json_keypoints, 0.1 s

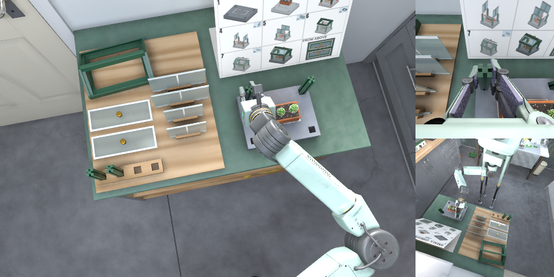R 859 -69 115, 75 7 -66, 11 -99 1, 19. Base. Camera 519 84 1035, 22 -2 -98, -8 -100 1
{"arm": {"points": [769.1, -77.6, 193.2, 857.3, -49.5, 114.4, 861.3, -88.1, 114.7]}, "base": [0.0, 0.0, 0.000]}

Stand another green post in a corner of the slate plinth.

{"arm": {"points": [768.8, -77.8, 186.9, 857.8, -54.4, 108.5, 860.8, -83.3, 108.7]}}
